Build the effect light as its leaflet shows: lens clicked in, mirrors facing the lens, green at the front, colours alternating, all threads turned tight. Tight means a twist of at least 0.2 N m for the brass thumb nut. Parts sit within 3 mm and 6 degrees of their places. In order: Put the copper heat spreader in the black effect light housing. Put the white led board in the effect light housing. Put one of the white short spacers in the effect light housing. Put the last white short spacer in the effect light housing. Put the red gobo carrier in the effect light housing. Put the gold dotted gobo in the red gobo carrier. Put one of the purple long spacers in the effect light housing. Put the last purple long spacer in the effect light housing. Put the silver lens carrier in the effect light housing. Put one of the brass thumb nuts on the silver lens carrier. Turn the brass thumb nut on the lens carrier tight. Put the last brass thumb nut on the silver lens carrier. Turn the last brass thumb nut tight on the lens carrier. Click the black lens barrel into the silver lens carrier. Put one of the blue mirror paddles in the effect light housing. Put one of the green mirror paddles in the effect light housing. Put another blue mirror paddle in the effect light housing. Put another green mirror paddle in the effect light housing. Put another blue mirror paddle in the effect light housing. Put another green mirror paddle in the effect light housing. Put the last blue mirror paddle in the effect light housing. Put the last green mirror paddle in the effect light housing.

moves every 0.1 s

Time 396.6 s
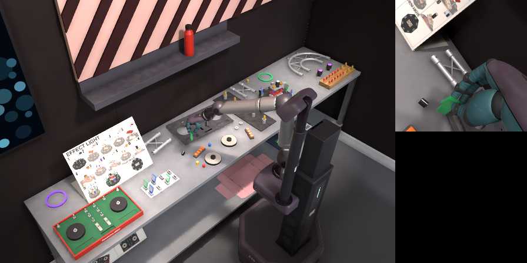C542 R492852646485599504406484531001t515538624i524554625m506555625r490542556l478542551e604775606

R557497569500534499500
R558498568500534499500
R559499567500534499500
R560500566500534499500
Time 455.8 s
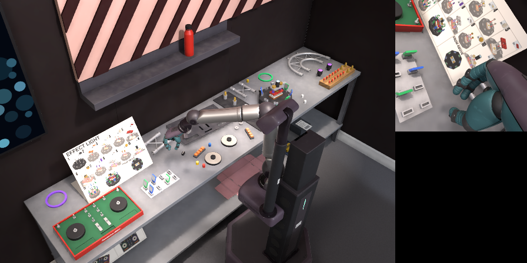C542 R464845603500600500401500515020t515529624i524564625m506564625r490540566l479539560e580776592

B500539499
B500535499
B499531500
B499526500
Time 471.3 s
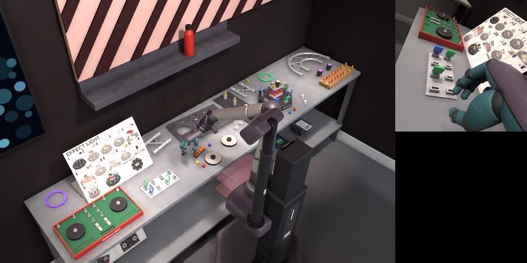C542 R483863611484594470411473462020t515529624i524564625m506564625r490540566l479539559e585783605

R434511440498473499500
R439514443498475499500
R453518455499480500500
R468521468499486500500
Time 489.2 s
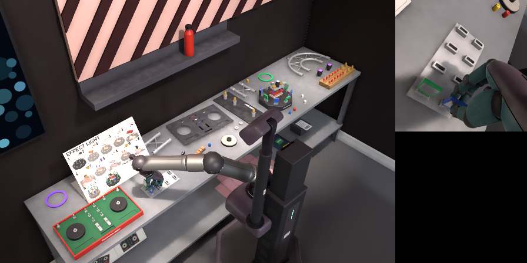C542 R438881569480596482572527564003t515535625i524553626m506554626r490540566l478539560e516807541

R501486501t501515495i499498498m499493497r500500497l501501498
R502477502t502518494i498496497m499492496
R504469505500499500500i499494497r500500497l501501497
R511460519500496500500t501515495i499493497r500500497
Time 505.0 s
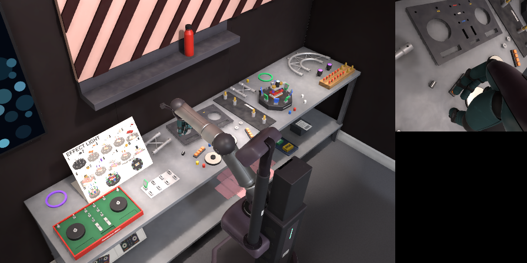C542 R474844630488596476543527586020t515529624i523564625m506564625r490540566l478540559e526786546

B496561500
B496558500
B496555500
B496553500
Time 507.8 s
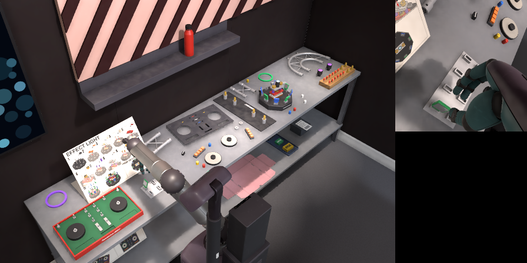C542 R431866580481596481568527568020t515529624i523564625m506564625r490540566l478540559e474789498

R504522498
R503511499
hold
hold
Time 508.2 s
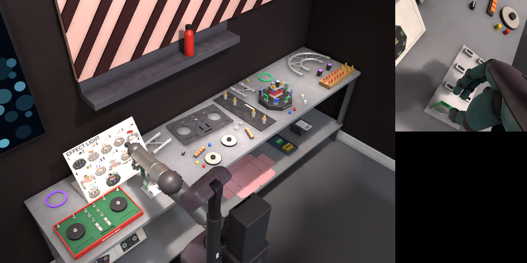C542 R432872580480596482571527565020t515529624i523564625m506564625r490540566l478540559e472790498

hold
R499510498
R497520496
R495528494
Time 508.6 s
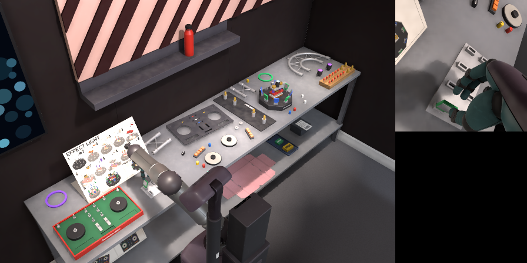C542 R431875579480596482571527565020t515529624i523564625m506564625r490540566l478540559e471791498

R494528494500500499500
R496521495
R498511497500500500500
hold
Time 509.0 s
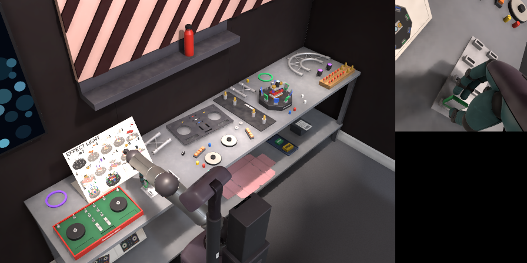C542 R430882578480596482571527565020t515529624i523564625m506564625r490540566l478540559e468793498

hold
hold
Rt500505500i500496500m500495500
hold
Rt500505500m500495500
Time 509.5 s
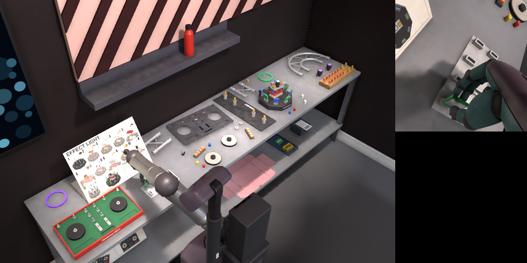C542 R430882578480596482571527565012t515533624i523561625m506560625r490540566l478540559e468793498

Rt500505500i500496500m500495500
Rt500505500i500496500m500495500
Rt500505500i500496500m500495500
Rt500505500i500496500m500495500
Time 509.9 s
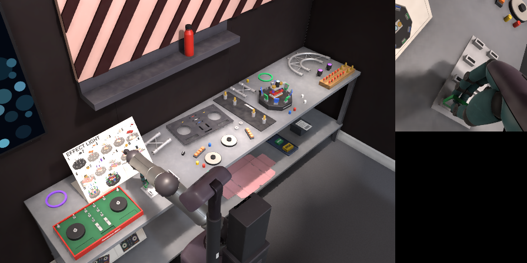C542 R430882578480596482571527565004t515537625i524556625m506555626r490540566l478540559e468793498

Rt500500499i500496500m500500499
R501499500t500500499i500495500
R501497500t500509497i500499499m500496498
R501493500t501515496i499498498m499493498r500500498l501500498
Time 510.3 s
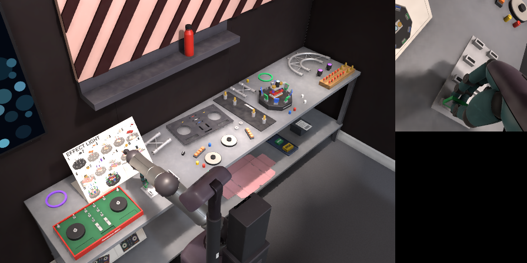C542 R430881578480596482571527565002t515537624i524555625m507555625r490540566l478540559e468793498

R501486500t502519494i498496497m499491497r500500497
R502477501500498500500i498493497l501500497
R502469504500494500500t501515495r500500497
R504463513501483500500r500500497l501500498
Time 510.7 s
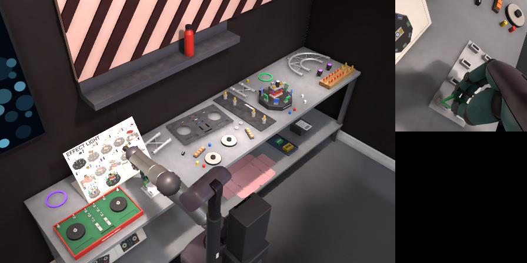C542 R430875578481596481569527567001t515539625i523556625m506554626r490540562l479540556e470792497

R506461522501471499500l500500498
R508464528502462499500m500491496r500500497l500500498
R508467531502457499500
R509471532502455500500r500501497l500501498
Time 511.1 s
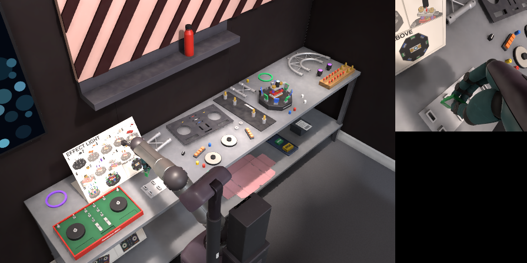C542 R432864587490597476538525589001t516539625i523555625m507554626r490540559l479540554e477787501

R509474532502454500500
R509476532503454500500
R509478532503454500500m498491495r500501498l500501498
R509480532503455501500
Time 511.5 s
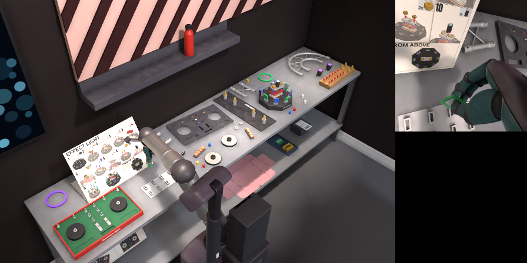C542 R435857597503597476491524597001t516539625i523556625m506554626r490541557l478541552e485784507

R509481531503455501500
R509486529503457501500r500502499
R508491526503461501500
R507495519502472501500
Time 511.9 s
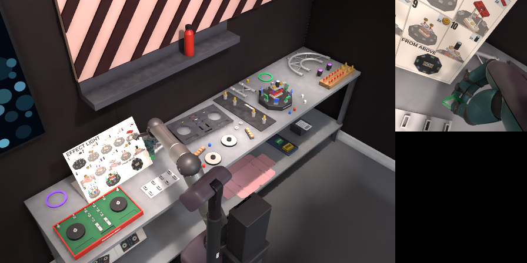C542 R437853606512598482449521584001t516539625i523556625m506554625r490543556l478542551e491784516

hold
hold
R501499501500498501500
hold
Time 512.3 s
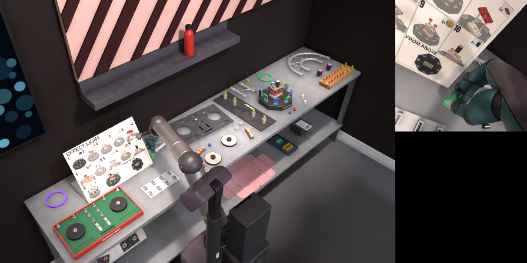C542 R438852608512598484442520579001t516539625i523556625m506554625r490543556l478542551e492785519

hold
hold
B500498500
B501493500
B501488500
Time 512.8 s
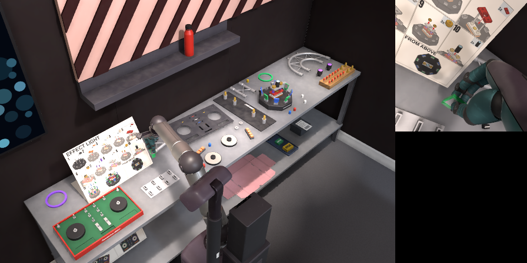C542 R438852608512598484442520579001t516539625i523556625m506554625r490543556l478542551e493785520

B501483500
B501479500
B502474500
B503469500
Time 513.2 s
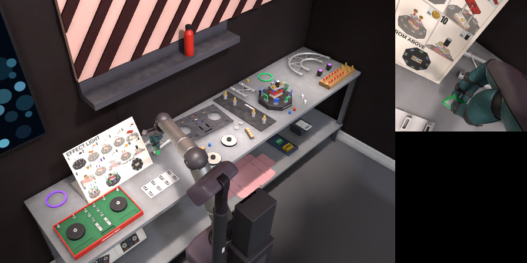C542 R445852615512598484442520579001t516539625i523556625m506554625r490543556l478542551e499785526

B503465500
B503461500
Rt499515495i499494498m500491495 B503457500
B504453500
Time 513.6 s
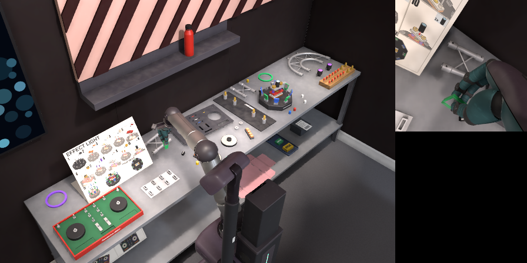C542 R456852627512598484442520579001t515539625i523556625m506554625r490543556l478542551e510785538

B504449499
B504445499
B504442500
B505439500
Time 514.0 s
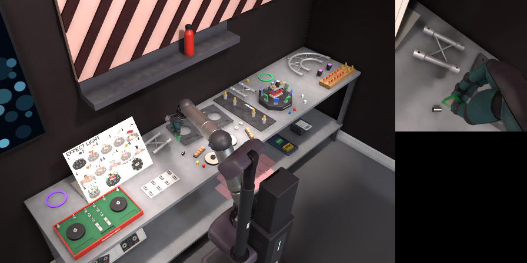C542 R472852643512598484442520579001t515538625i523556625m507554625r490543556l478542551e527785555

B505436500
B505433500
B505431500
B505429499
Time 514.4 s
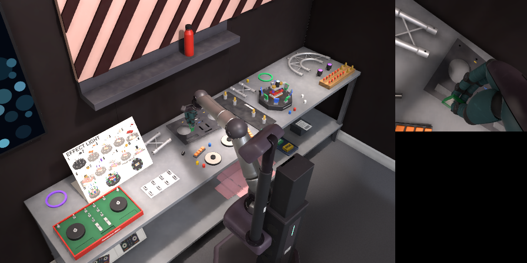C542 R492852664512598484442520579001t515538625i523556625m507554625r490543556l478542551e547785575

B506428499
B506427500
B506425500
B506424500
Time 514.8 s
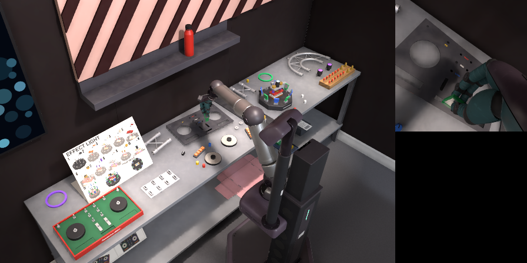C542 R514852686512598484442520579001t515538625i523556625m507554625r490543556l478542551e568785598

B506424500
B506424500
B506424500
B506424500
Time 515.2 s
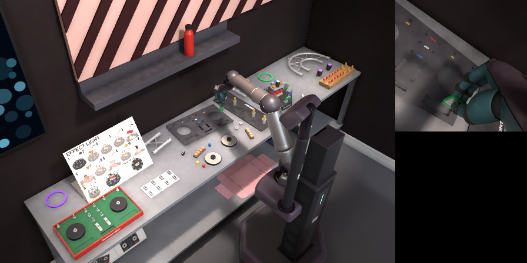C542 R537852710512598484442520579001t515538625i523556625m507554625r490543556l478542551e591785621

B505425499
B505426499
B506428500
B506429500
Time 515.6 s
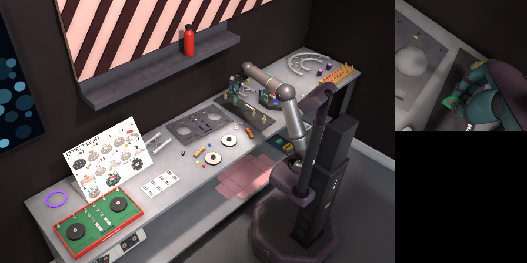C542 R560852733512598484442520579001t515538625i523556625m507554625r490543556l478542551e614785644

B505431500
B505433500
Rt500515495m499490495 B505436500
B505439499
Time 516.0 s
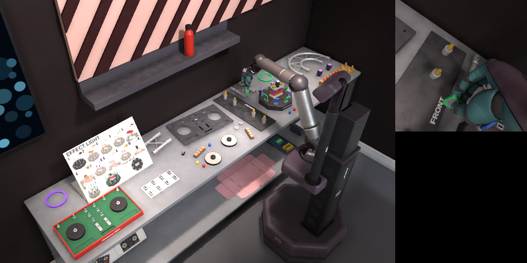C542 R580852753512598484442520579001t515538625i523556625m507554625r490543556l478542551e634785664

B504442499
B504446500
B504449500
B504453500
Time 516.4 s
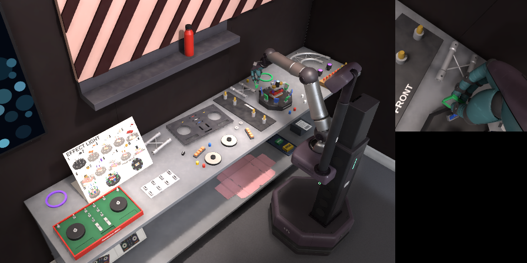C542 R597852770512598484442520579001t516538625i524555625m507553625r490543556l478542551e651785681

B503456500
B503460500
B503465500
B503470500
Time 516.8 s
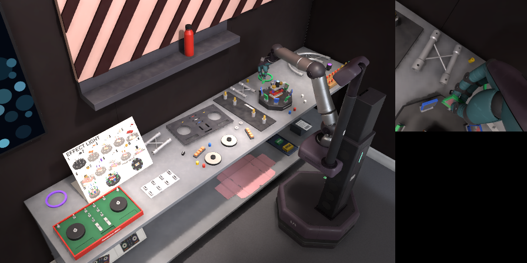C542 R609852783512598484442520579001t516538625i524555625m507553625r490543556l478542551e663785694

B502474500
B501478500
B501483500
B501488500
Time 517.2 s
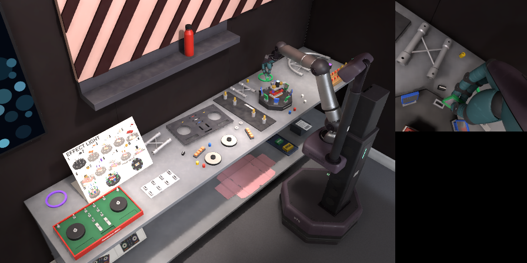C542 R616852790512598484442520579001t516538625i524555625m507553625r490543556l478542551e670785700

B501493500
hold
hold
R500508499i499495498m498489494
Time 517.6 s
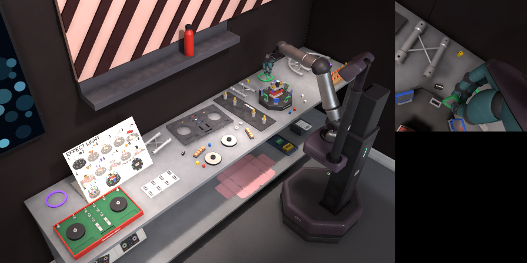C542 R617852791512598484442520579001t516538625i524555625m507553625r490543556l478542551e671785702

R499518499
R498529500500499500500
R497536500
R497535500
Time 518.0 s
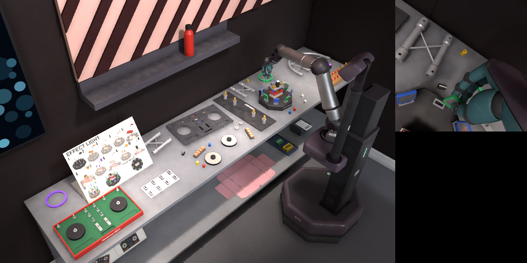C542 R616860791512598484442520579001t516538625i524556625m507553625r490543556l478542551e670786703

R498530499500499500500
R500518499
hold
R501503500
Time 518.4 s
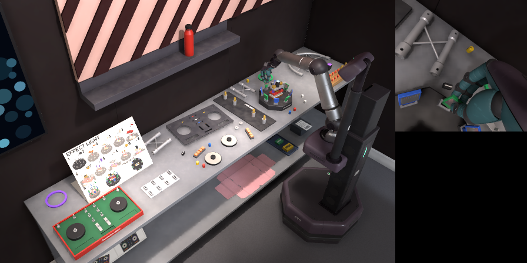C542 R616867791512598484441520578001t515538625i523555625m507552625r490543556l478542551e668787704

hold
hold
hold
R501500501498496500500
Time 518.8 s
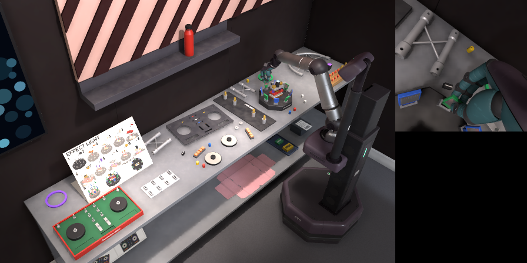C542 R616868791512598484441520578001t515538625i523555625m507552625r490543556l478542551e668787705

R502501503496492500500
R502503504
R502503503
R502504502499498500500
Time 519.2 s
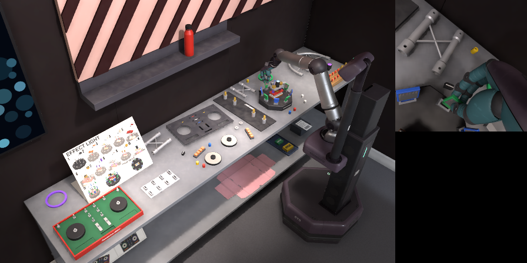C542 R616869792514597481436523573001t515538625i523555625m507552625r490543556l478542551e669788708

R501504501
R501504500
R501505499
R501505499t500516494m499491495
hold
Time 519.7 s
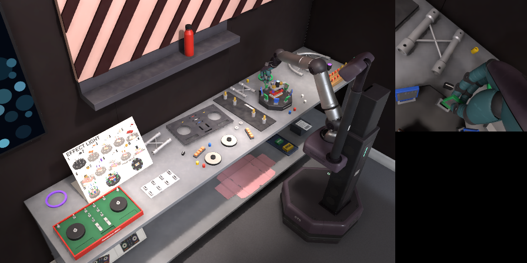C542 R616869792514597481435523573001t515537625i523555625m507552624r490543556l478542551e669788708

hold
R501499499
R501494498
R501493498
hold
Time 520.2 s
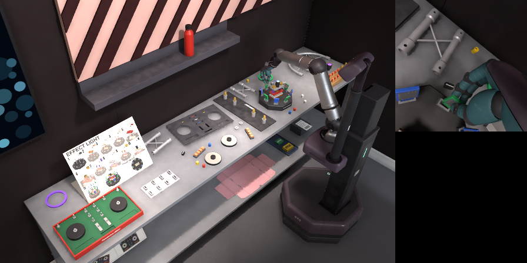C542 R616868792514597481435524573001t515537625i523555625m507552624r490543556l478542551e669788708

hold
hold
hold
R499498499498496499500
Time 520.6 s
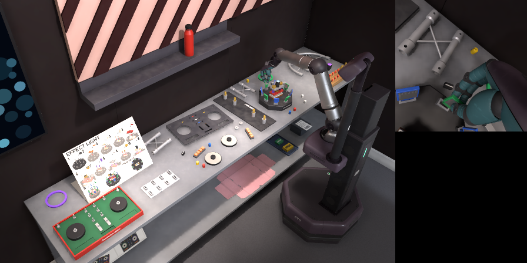C542 R616867792514597481435524573001t515537625i523555625m507552624r490543556l478542551e669788708

R498498498496492498500
R498499499495492498500
R500500500
R501502500
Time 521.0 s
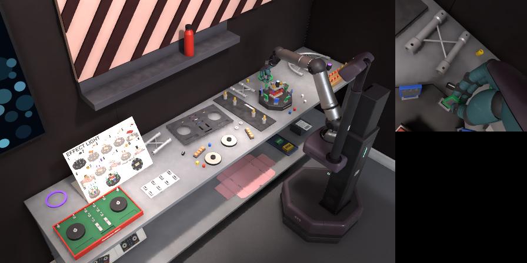C542 R616867792518596478431528567001t515537625i523555625m507552624r490543556l478542551e669790711

R501503500
R501504500
R501504501
R501504500
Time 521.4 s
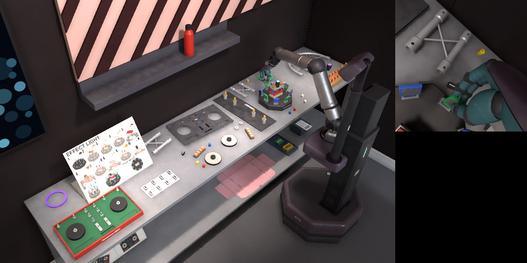C542 R616869792518596478431528566001t515537625i523555625m507552624r490543556l478542551e668790711

R501504500
hold
hold
hold
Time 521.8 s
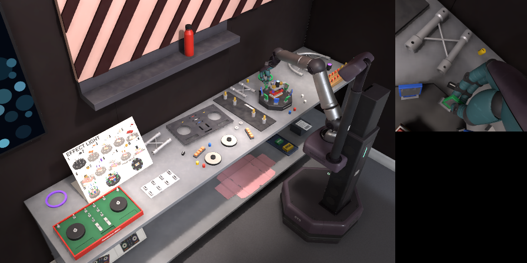C542 R616870792518596478431528566001t515537625i523555625m507552624r490543556l478542551e668790712

Rt500517494i500496499m498492496
hold
hold
hold
R501501500
